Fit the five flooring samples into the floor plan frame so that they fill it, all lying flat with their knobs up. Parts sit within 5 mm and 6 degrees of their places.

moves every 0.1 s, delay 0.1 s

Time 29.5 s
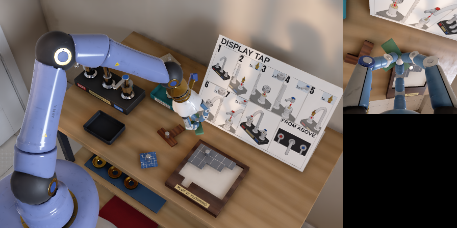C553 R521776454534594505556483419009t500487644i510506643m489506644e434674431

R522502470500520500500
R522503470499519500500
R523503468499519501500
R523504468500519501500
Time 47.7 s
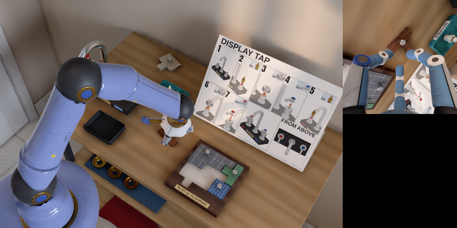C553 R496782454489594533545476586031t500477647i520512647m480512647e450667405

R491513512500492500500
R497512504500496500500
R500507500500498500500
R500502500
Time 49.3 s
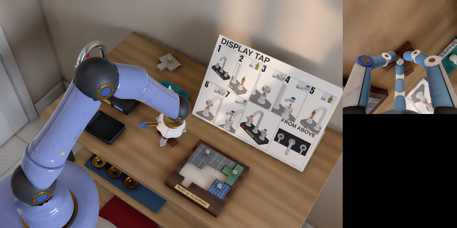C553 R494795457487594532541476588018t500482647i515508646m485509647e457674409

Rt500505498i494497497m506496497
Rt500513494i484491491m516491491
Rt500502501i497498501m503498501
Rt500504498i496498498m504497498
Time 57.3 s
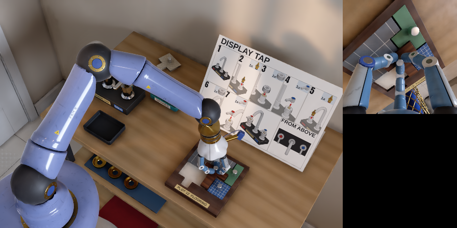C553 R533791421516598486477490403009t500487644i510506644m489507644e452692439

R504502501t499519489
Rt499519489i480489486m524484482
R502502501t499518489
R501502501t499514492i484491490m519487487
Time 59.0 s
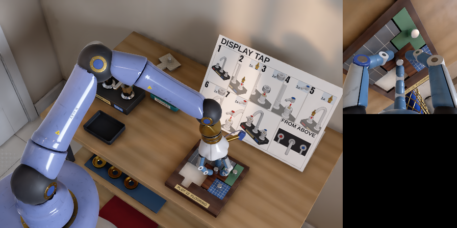C553 R534792421516598486477490403030t500477646i519511646m479512646e452692439

hold
R500498500
R500491500500499500500
R498483502500497500500t500501500i499500500m501499500
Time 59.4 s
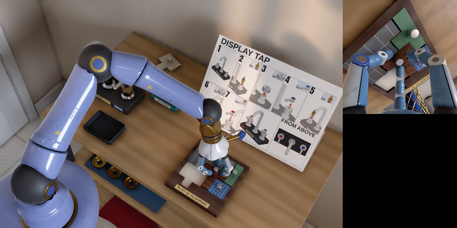C553 R534790421516598486477490403032t500476647i520512647m479513646e452691439

R489478512501494499500t500503499i496497499m504497499
R481478523501490497500t500501500i499500500m501499500
R474481532500486494500
R473486537500484492500
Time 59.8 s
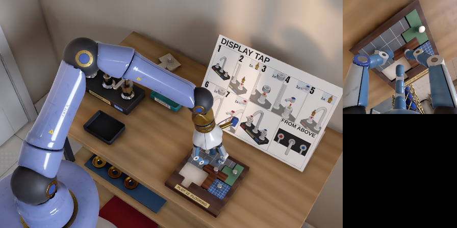C553 R527781430523597490491492401029t500477646i519511646m481511646e440683438

R474491538500484490500
R476494536501485489500i501500500
R478496534501486488500
R481496533501486488500
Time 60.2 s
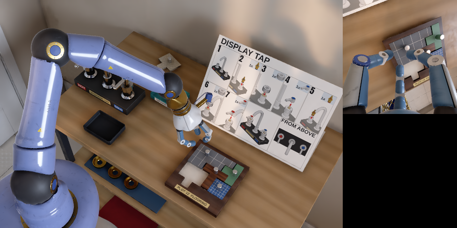C553 R516778447542591499514492401030t500477646i520511646m480512646e424677437

R482497533501486488500
R483498533502485488500
R483498534502485489500
R484499536502484489500
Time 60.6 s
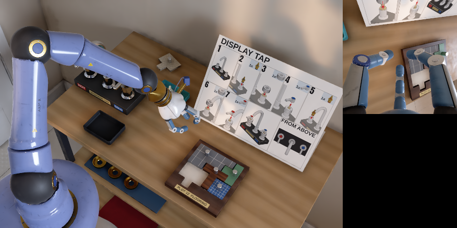C553 R509776462556582512534490406030t500477646i520511646m480512646e415673435

R484499539501483490500
R485499541500483492500
R485499544499482495500
R486499545498482498500
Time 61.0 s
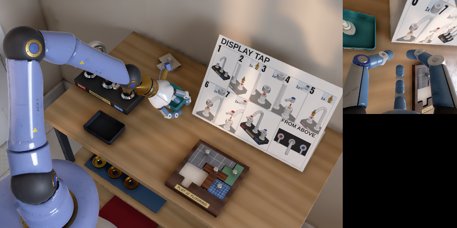C553 R503776481559577526555485418030t500477646i520511646m480512646e413673435

R488499546497482500500
R489499546495482502500
R491500546494482504500
R493500545493482505500
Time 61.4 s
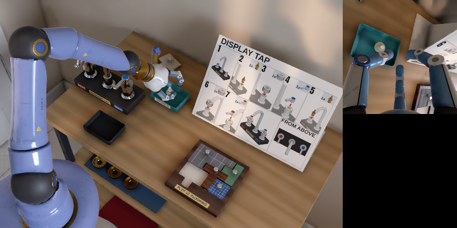C553 R499776498550580533573482434030t500477646i520511646m480512646e416676438

R494500546493482504500
R495501548493483504500
R496502551493482503500
R498504552494482502500
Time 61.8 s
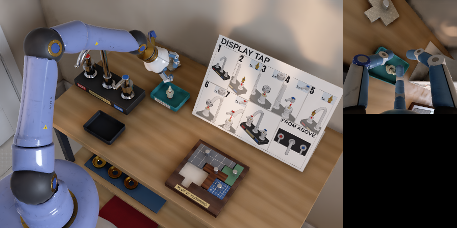C553 R496777519537586534588479457030t500477646i520511646m480512646e423684445

R500507554496483501500
R501509553497484499500
R503512544499486498500
R503515534501489498500
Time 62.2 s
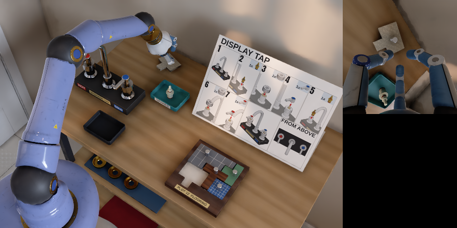C553 R496781540529588536595477479030t500477646i520511646m480512646e432701454

R503515518501493499500
R502513507501496500500
R502507501
hold
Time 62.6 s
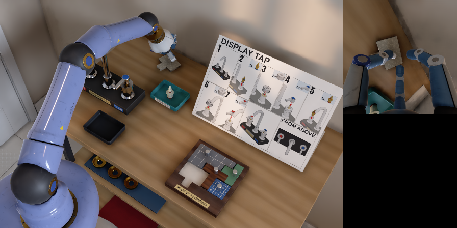C553 R496786545527588539596476486030t500477646i520511646m480512646e435707456

hold
hold
R498505499500500499500
R497510499
R498513499500501499500
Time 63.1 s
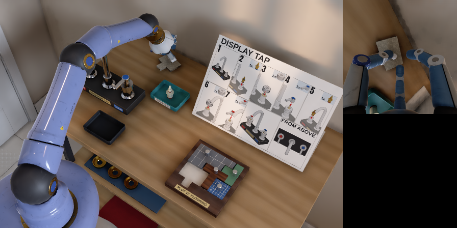C553 R496788545528587540596476486030t500477646i520511646m480512646e435707456

R500514500t500503500i498499500m502499500
R500512500t500505500i496498500m504498500
R500510500
R500507499t500501500i499500500m500499500
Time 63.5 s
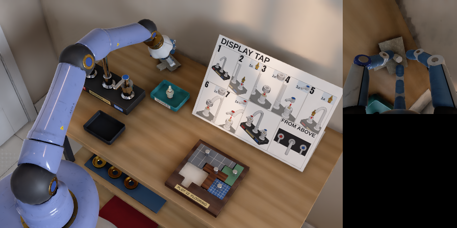C553 R496793545529587539596475485025t500480647i518510647m482510646e434710457

R500505500t500505498i493496497m507496497
Rt500501500i498499500m501499500
Rt500503499i496497498m504498498
Rt500506497i492495496m507496496
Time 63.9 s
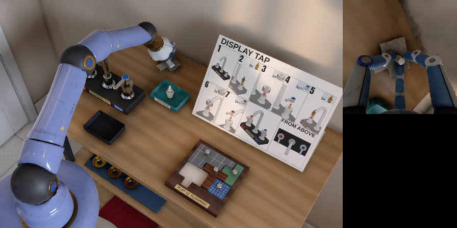C553 R496795545529587539596475485017t500484646i514508646m485508645e435710458

Rt500510495i486492492m513492492
R500500500t500513493i482490489m518490489
Rt500511494i484492490m516492491
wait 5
R500497499
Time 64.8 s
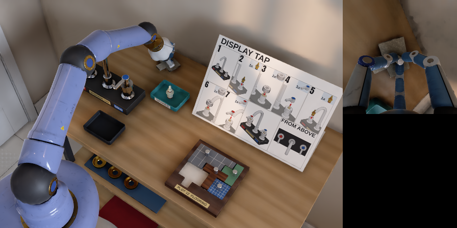C553 R496795545529587539596475485011t500487644i512506644m488507644e435710458

R500494499
R500489500
R500487500
R500488500
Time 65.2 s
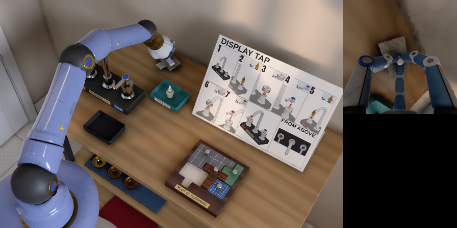C553 R496791545529587539596475485011t500487644i511506644m488507644e434708457

R500490500
R500494500
hold
hold
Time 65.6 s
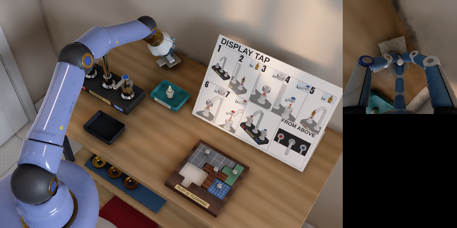C553 R496789545529587539596475485010t500487644i511506644m488507644e434707457

R501491497500499500500
R501482493
R503475483500498500500
R504474472499498501500
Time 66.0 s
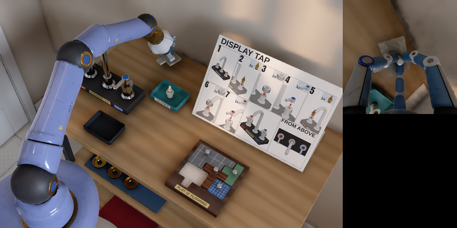C553 R496783542528587540596475486010t500487644i511506644m488507644e434701454

R507476460499497501500t500511494i484492490m517491490
R508480452499497501500t500513493i481491488m519489488
R509485448498497501500t500516491i479489485m522488485
R508488446498496501500t500517491i478489484m523488484e503467468
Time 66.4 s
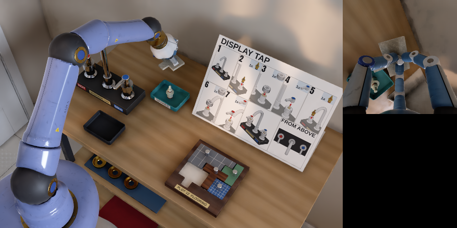C553 R499774523526588541597476491010t500487644i511506644m488506644e435684441

R509491446498496500500e505471467
R509493446498496500500e508474466
R509495445498496501500e509478466
R509496445498496501500
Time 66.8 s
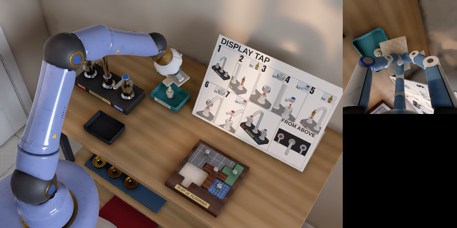C553 R503771500524588541597475497010t500488644i511506644m488507644e437672426

R509498445498495501500
R510499446498495501500
R510500445498496501500
R509501445498496501500
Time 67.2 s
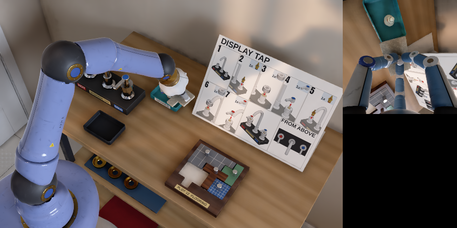C553 R507770474520589541597476505010t500488644i511506644m488507644e440666412

R509502446498496501500
R510503447498496501500
R510504446499496501500
R509506446499496501500
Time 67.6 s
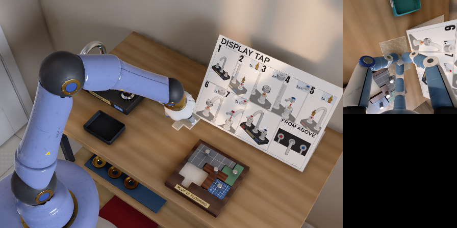C553 R510771454518590540597476510009t500488644i511506644m488507644e442663401

R509508447498496500500
R509511448498496500500
R508515449498496501500
R508520452499497501500
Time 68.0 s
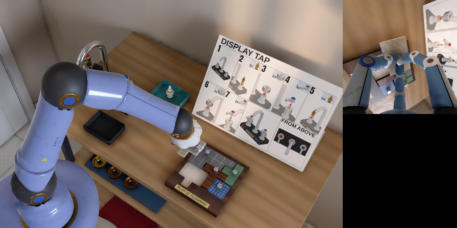C553 R514776432515590540596477516009t500488644i511506644m488507644e446663393

R506524464499498500500
R504527477499498500500
R502522489t500514492i481491488m521488486
R501516496t500510495i486494492m516491490
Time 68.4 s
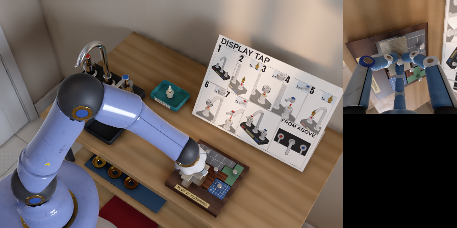C553 R516786421514591540595477519010t500488644i511506644m488507644e454667390

R499508500
hold
hold
hold
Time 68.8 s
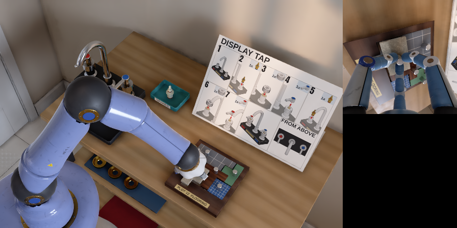C553 R516788421514591540595477519010t500487644i511506644m488506644e456667390

R501500500498500501500
R501501500497499502500
R500502500497499502500
R500502500
R500503500499500501500
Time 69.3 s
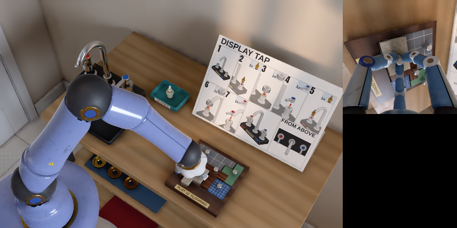C553 R516789420511592536596480521010t500487644i511506644m488506644e456668392

R500505500
R500505500
R500504500
R500503500
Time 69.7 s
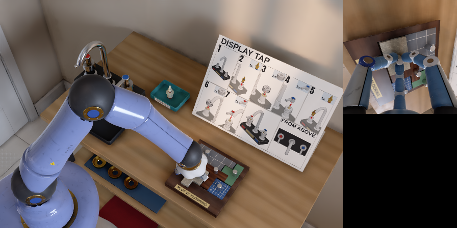C553 R516791421511593536596481521010t500487644i511506644m488506644e458669392

R500502500
R500502500
R500502500t500508496i490495495m513494493
Rt500503499i496498499m505498498
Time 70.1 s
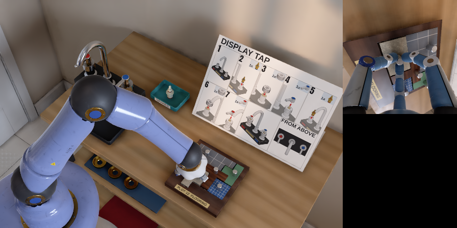C553 R516792420511593536596481521010t500487644i511506644m488507644e458669392

Rt500499500i500501500m499500500
Rt500498500i501501500m499500500
Rt500498500i501501499m498501500
R500501500t500498500i501501499
hold
Rm499500500
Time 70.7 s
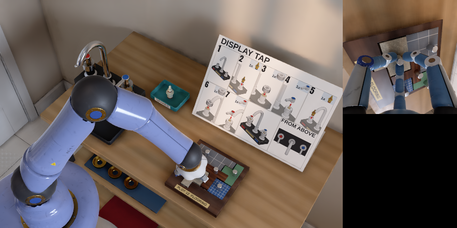C553 R516792420511593536596481521016t500485644i514508644m485508644e459670392

Rt500496500i502501500m498501500
R500499500t500490501i506503501m495503501
R500498500t500488502i506504502m494504501
Rt500488503i506503503m495503502
Rt500491503i504502502
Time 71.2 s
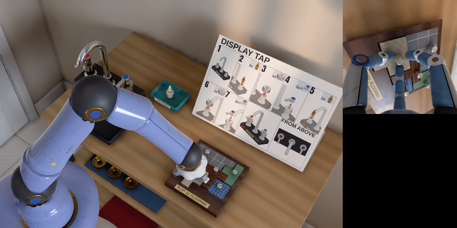C553 R516791420511593536596481521031t500476645i520511646m480511646e458669392

Rt500492502m498501501
Rt500493502i501501500
Rt500493502i501501500m499501500
R499497500
R499488500t500495503
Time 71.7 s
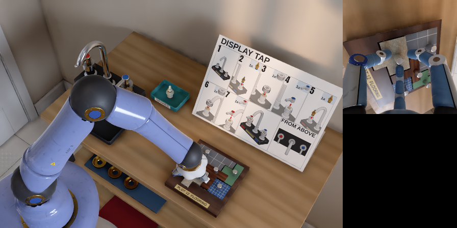C553 R516790420510593536596481521038t500469647i522513647m478512646e458669392

R500478499501500498500t500504500i498499500m502499500
R500471498505500494500t500507499
R500466496508501491500t500499498i506504500m494504500
R501462493511502488500t500490499i512507500m488507500
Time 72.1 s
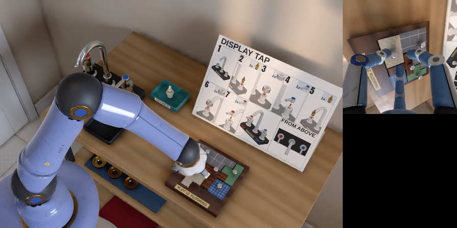C553 R516779420518589541594472519035t500473647i521512647m479512646e449663388

R502461491512502487500t500484500i516509500m484509500
R502460489512502487500
R503462488512501487500t500493500
R503468489511501489500
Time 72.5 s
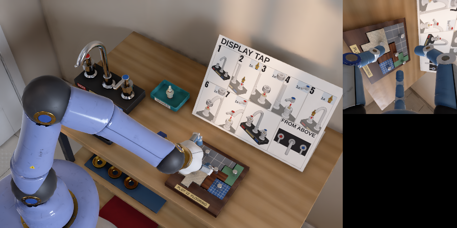C553 R518760415537574556586450509069t500458647i536521647m463521647e436658381

R504476490508501492500
R503484493505500495500
R501490496503500497500
R501496498502500498500
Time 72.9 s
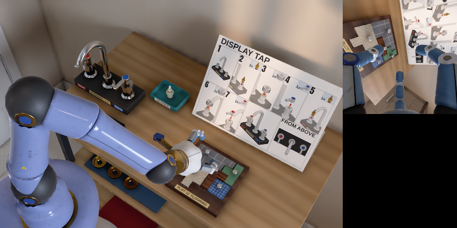C553 R519754412542568560582444505070t500457647i537521647m463521647e431657380

hold
R500500500
hold
hold
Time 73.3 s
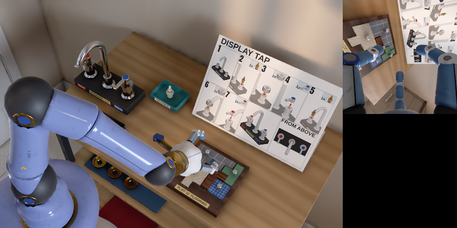C553 R519753412543567561582443505070t500457647i537521647m463521647e431657380

hold
hold
hold
hold
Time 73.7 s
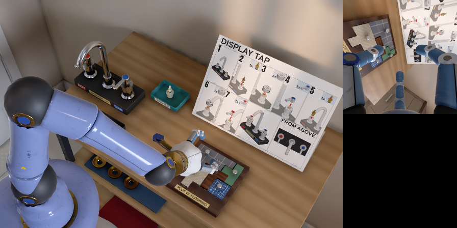C553 R519754412543567561582443505070t500457647i537521647m463521647e431657380

hold
